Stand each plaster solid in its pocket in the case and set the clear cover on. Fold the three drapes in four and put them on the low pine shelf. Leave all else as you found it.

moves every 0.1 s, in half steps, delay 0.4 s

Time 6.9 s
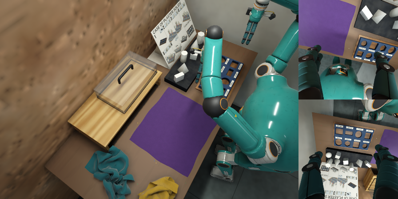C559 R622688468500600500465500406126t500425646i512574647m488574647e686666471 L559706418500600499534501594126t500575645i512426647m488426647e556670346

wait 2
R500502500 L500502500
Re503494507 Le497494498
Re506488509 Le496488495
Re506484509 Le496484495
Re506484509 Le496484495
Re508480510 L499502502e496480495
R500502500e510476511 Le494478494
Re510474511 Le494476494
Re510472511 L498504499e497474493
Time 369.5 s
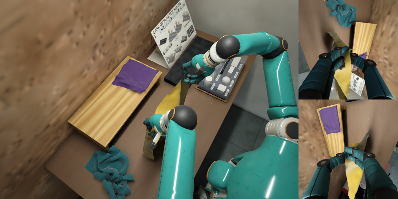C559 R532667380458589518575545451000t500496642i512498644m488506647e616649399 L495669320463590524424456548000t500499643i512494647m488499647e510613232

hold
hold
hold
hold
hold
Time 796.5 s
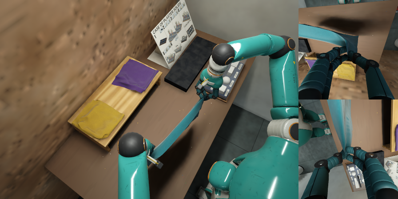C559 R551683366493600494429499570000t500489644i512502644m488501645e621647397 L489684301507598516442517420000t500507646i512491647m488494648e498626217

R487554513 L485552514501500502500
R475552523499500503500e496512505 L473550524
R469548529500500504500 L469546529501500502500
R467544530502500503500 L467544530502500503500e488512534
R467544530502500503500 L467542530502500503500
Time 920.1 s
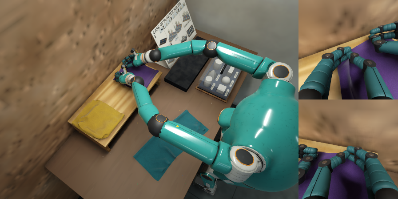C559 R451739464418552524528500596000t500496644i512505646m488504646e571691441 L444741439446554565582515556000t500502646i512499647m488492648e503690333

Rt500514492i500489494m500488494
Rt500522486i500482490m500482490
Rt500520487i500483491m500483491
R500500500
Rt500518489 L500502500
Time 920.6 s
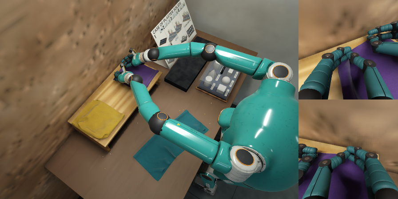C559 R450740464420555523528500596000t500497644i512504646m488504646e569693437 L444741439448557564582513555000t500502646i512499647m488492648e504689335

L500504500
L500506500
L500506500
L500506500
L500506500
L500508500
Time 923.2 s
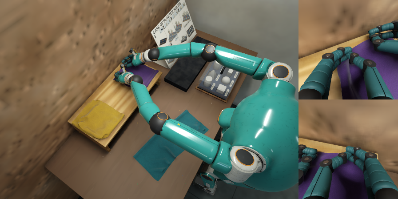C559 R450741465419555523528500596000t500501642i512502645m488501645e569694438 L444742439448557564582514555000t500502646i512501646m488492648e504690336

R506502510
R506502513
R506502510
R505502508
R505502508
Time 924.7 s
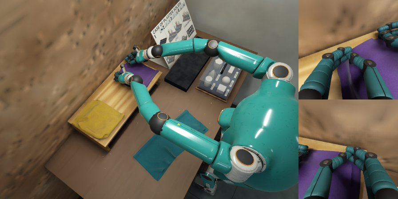C559 R455741471419554523528500596000t500501642i512502645m488501645e573692444 L444742440448556564582514555000t500502646i512501646m488492648e504690336

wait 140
R498498501 L499504498
R498492501 L500502500
R498486501 L500498500
R500484500 L500496500
Lt500477486i500517491m500521490
Lt500483490i500512493m500517492
R499502498 Lt500487494i500508496m500513495
Rt500515491i500487493m500487493
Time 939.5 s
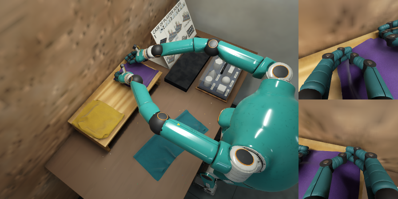C559 R455739471420555523528500596000t500501642i512502645m488502645e573691444 L444742440448557564582513555000t500502646i512501646m488492648e504690336

Rt500509495i500492496m500492496
Rt500503498i500497499m500497499 Lt500487493m500513494
Rt500497501i500501501m500502501
R502504499t500497501i500501501
Rt500498500i500501500m500501500
Rm500501500
hold
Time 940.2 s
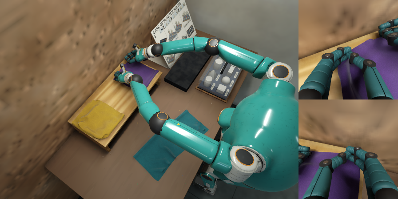C559 R455738471420555523528500596000t500499643i512503646m488503646e573690444 L444741439448557564582513555000t500502646i512499647m488492648e504689336

Rt500499500i500501500
Rt500496501i500503501m500503501 L500502500t500490494i500507496m500510495
Rt500487502i500511502m500512502 Lt500504498i500494499m500499498
Rt500478502i500520501m500517501 Lt500517500i500484500m500486499
Rt500478501i500521501m500521501 Lt500522500i500479500m500482499
Ri500514500m500515500 Lt500522501i500480501m500483500
Rt500494500 Lt500512500i500487500m500491500
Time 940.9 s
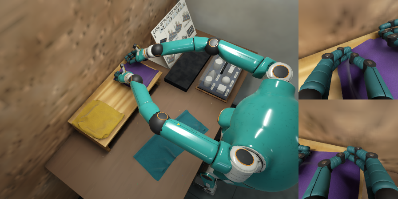C559 R455738471420555523528500596000t500495643i512505646m488505646e573690445 L444741439448557564582513555000t500503646i512499647m488492648e504690336

Rm500503499 Lt500505500i500493500
hold
hold
Ri500499499
R500498500t500501500m500499500
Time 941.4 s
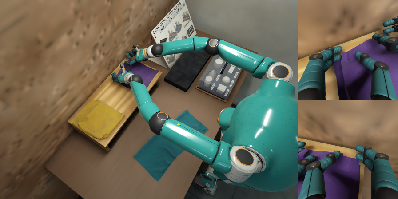C559 R455738471420555523528500596038t500472645i512527647m488527647e573690445 L444741439448557564582513555035t500527645i512476647m488474647e504690336

R502494499 L499496498499498498500
R503490498 L501492497501496497500
R505488497498500501500 L501488497501494494500
R507488496497500499500 L500486496498494494500
R508488495500500496500 L501484494500496496500
R507488493498500494500 L504486491500496496500
R507488493498502494500 L502486489500494496500
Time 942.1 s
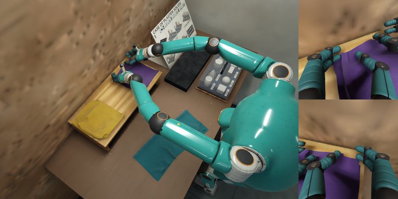C559 R455737471419554523528500596037t500472645i512526646m488526646e574689445 L444740439448557563582512556036t500527645i512474647m488474647e504689336

R507490493498502494500 L502486489498494494500
R508492495498500494500 L504486488497494495500
R508492495498500494500 L504486488497496495500
R507490493498502494500 L502486489500496496500
R506490491498502494500 L502486489500494496500
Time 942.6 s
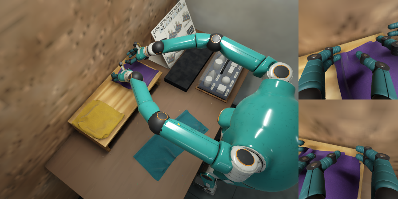C559 R457734469422558523528500596037t500472645i512526646m488526646e575685447 L444737437447560560579509561036t500527645i512474647m488474647e503686334

R507490493498502494500 L505488490498494494500
R507490493498502494500 L504486491498494494500
R507490493497502492500 L502486489497496495500
R507492493 L504488491498496497500
R506494494498500497500 L502492492500496496500
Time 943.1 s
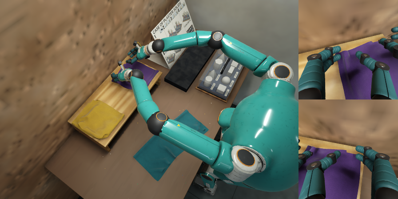C559 R459731467425562523530500596037t500472645i512526646m488526646e576682447 L445733434447564556576506564036t500527645i512474647m488474647e503682332

L501496494
hold
L500500500
hold
hold
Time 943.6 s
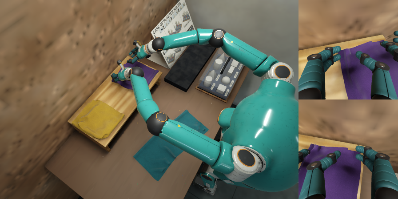C559 R461729465429566523531501595037t500472645i512526646m488526646e576679447 L446730431448567553574504568036t500527645i512474647m488474647e502679330

hold
R500498500 L500500500
L500498500
hold
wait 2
R497502499 L499500498
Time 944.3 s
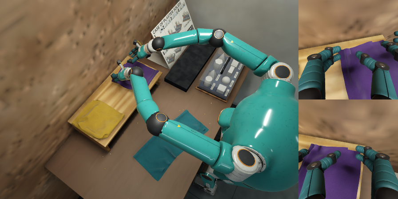C559 R461729465429567522531501595037t500472645i512526646m488526646e576679447 L446729431448567553573503568036t500527645i512474647m488474647e502679330

R493504497501500502500 L498500497
R487508494502500503500 L497502495
R484510494503500505500 L496502493
R483510492502500506500 L496500493
R484510494502500506500 L497500495
R485512491503500505500 L497500495
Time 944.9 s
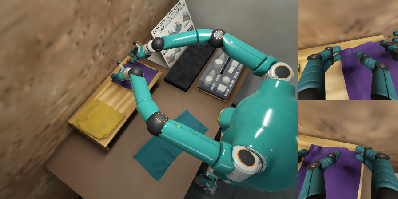C559 R461729465428566523531501595037t500472645i512526646m488526646e576679446 L446729431448567553573503568036t500527645i512474647m488474647e502678330

R483510492503500505500 L496500493
R484508494502500506500 L496500493
R483510492502500506500 L496500493
R484510494502502506500 L496500493
R483510492 L496502493501498502500
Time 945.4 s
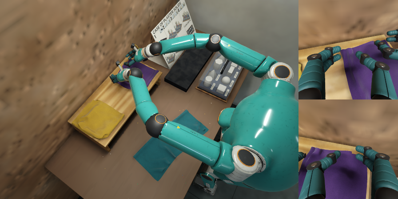C559 R456732463425562524531500595037t500472645i512526646m488526646e573682443 L445729429448567553573503568036t500527645i512474647m488474647e501678328

R485512495502500503500 L495502492
R485516495502500503500 L494502490
R486514500 L492504488
R487514499 L492504488
R493514500 L492504488
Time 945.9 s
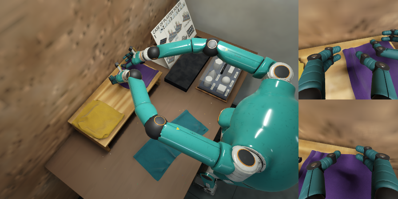C559 R451734461422558525531500595037t500472645i512526646m488526646e569686439 L443729427447566553573503568036t500527645i512474647m488474647e501678327

R494510499 L495502492
R496504500 L498502497
R498502501
hold
hold
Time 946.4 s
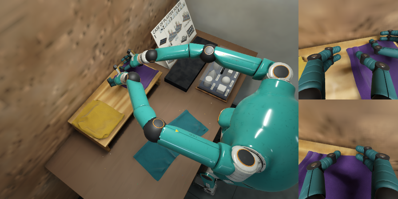C559 R448738461422557526531499595037t500472645i512526646m488526646e566692434 L441730424447566553573503568036t500527645i512474647m488474647e500678324

hold
R499502498
R496504493
R495506492
R495506492
R496506493
hold
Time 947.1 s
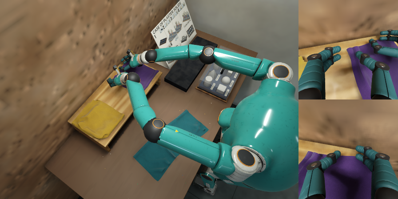C559 R447739460422557526531499595037t500472645i512526646m488526646e566693432 L441730423447566553573503568036t500527645i512474647m488474647e499679324

R500502500
R500502500
hold
R500504500
hold
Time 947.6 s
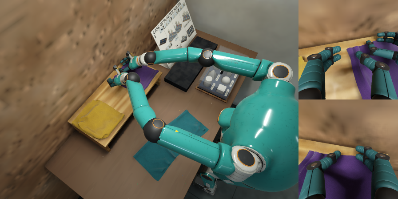C559 R446740458422557526531499595037t500472645i512526646m488526646e564695429 L441730423447566553573503568036t500527645i512474647m488474647e499679324

hold
R501504502
R503504505
R505504508
R506502510
R506502510m500503501
R506502510
R508502512
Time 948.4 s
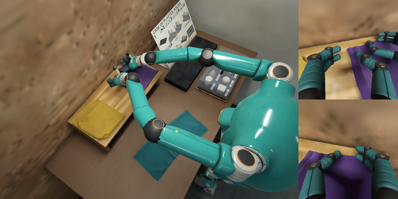C559 R447741459422556526531499595036t500472645i512526646m488525646e565695430 L441730423447566553573503568036t500527645i512474647m488474647e499679324

R508502512m500504501
R505502508
Rm500505501
hold
hold
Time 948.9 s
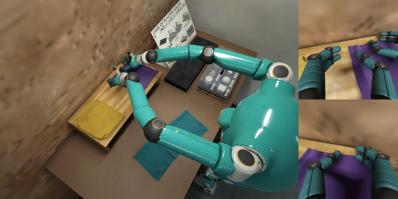C559 R448741461422556526531499595036t500472645i512526646m488524646e566694433 L441730423447566553573503568036t500527645i512474647m488474647e499679324

R501496502498500501500t500508500i500492500m500493501 L501500502500502500500t500495500i500505500m500505500
R501490502t500502500i500498500m500499500 L503500505
R503482505t500510497i500492498m500491498 L505502511501504502500t500495500i500505500m500505500
R509478506498500501500t500519493i500485496m500484495 L506502517502506503500t500495500i500505500m500505500
R516484511496502500500t500502501i500498501m500497501 L508504521503506505500t500495500i500505500m500505500
R520492513494502499500t500499503i500499502m500499502 L509506525504504507500t500495500i500505500m500505500
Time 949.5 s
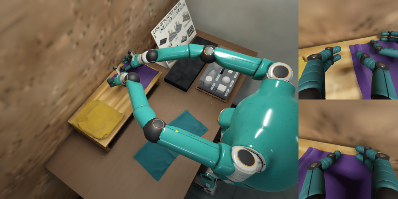C559 R449740462422556526531500595034t500474645i512525646m488525647e567693434 L441730423447566553573504568035t500526645i512475647m488475647e499679324

R523494514495502496500t500500501i500499500m500498500 L508508528504504507500t500495500i500505500m500505500
R524496515495502496500t500499501i500500501m500500501 L508508531504504507500t500495500i500505500m500505500
R524496515496502498500 L508506528503504505500t500495500i500505500m500505500
R524496515496500498500m500502501 L509506530503504505500t500495500i500505500m500505500
R524494515493500497500 L508506528504504507500t500495500i500505500m500505500
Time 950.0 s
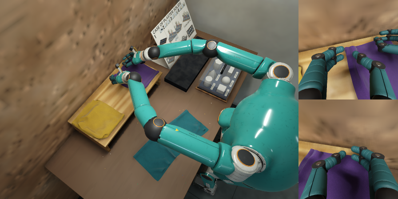C559 R452736465422557525532503595015t500484644i512516646m488516646e570689440 L443731428447563557576505565019t500518645i512483647m488482647e500680326

R523498514493502497500 L511510529504504507500t500495500i500505500m500505500
R519502511 L509512525t500495500i500506500m500505500
R514504507 L511516524t500499500i500501500m500501500
R512504507 L510518522501500502500t500493497i500506497m500506497
R513506506 L510520522t500485492i500512494m500512494
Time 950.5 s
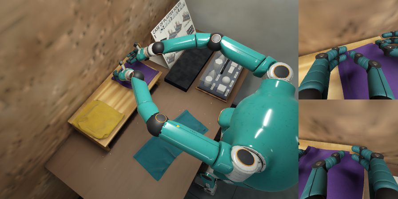C559 R459735469424560524534506594016t500483645i512516647m488516647e576685447 L446733437447558561578507562004t500511645i512490647m488489647e502683332

R510506505 L506518517t500478487i500518491m500518491
R507506503 L505512511t500482489i500515493m500515493
Lt500489494i500509496m500509496
Lt500496498i500503499m500503499
L500500500t500502501i500498501m500498501
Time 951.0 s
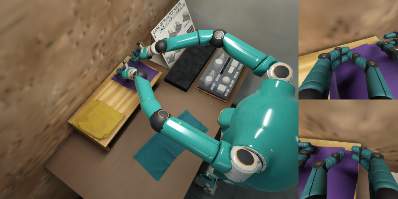C559 R463736471424561523534507594016t500483645i512516647m488516647e580683451 L449737443446556563579508561000t500504644i512496645m488496645e505688338

Lt500502501
hold
hold
L498504501
L497512502
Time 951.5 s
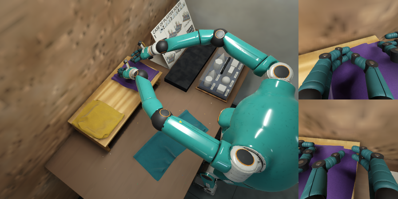C559 R464737472424561523534507594016t500483645i512516647m488516647e580683452 L449739445446556563579508561000t500504644i512496646m488496646e506689340

L497518502
L497518502
L497514502
L498508501t500492496i500507497m500507497
L500508500t500483490i500514493m500514493
Lt500479487i500517491m500517491
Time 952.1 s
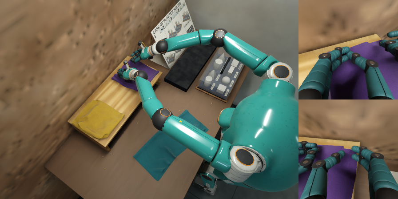C559 R464737472424561523534507594016t500483645i512516647m488516647e580683452 L449741445446556563579508561000t500504644i512496646m488496646e507691341

hold
Lt500482489m500515492
L503508501
hold
hold
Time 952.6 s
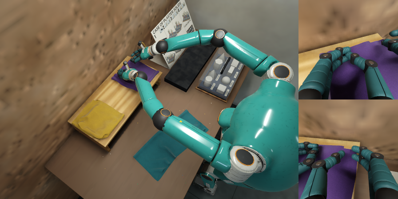C559 R464737472424561523534507594016t500483645i512516647m488516647e580683452 L448742445446556563579508561000t500501643i512498645m488498645e508692341

R498504501
R495510503
R495514503
R494516502
R494512502
R497506502
R499504503 L503506501
R500504500
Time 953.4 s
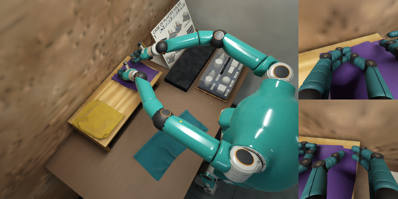C559 R463739472424561523534507594016t500483645i512516647m488516647e579685451 L448742445446556563579508561000t500500642i512498645m488498645e507692341

R500504500
hold
R499506498m500501500
R497506495
R495504492
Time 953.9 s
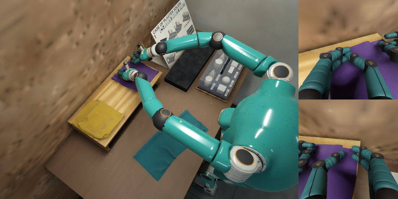C559 R463740472424561523534507594016t500483645i512516647m488515647e579686451 L448742445446556563579508561000t500500642i512498645m488498645e507692341

R491504489
R491504489 L501508502
R494504490
R493504493
R492504491 Lm500515492
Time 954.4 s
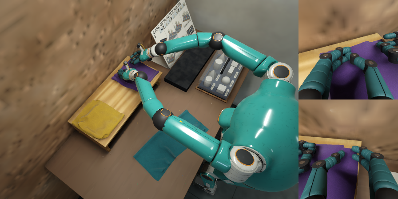C559 R462740471424561524534507594016t500483645i512516647m488516646e578686450 L448742445446556563579508561000t500500642i512498645m488498645e507692341

R492504491
R491504489
R491504489
R492504491m500499501
R495504492
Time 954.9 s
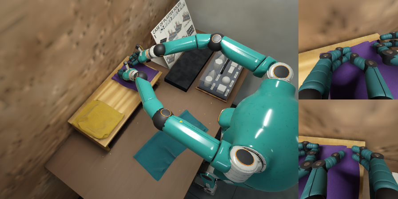C559 R460740469424561524534507594016t500483645i512516647m488517646e576687448 L448742445446556563579508561000t500500642i512498645m488498644e508692341

hold
R498504497
hold
hold
R497504499503500498500m500499499 L500508500500504496500
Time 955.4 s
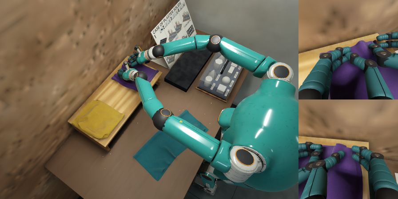C559 R459740467424561524534507594016t500483645i512516647m488517647e575687447 L448742445446556563579508561000t500500642i512498645m488498644e507692341

R498506497507498496500 L500508500503510493500
R498508497513496494500 L499508498504514491500
R498508497519496493500m500499500 L499508498505516490500
R500508496521496492500 L500508500505518490500
R500510496521494492500 L500508500505520490500
R500510496521494492500 L499508498505520490500
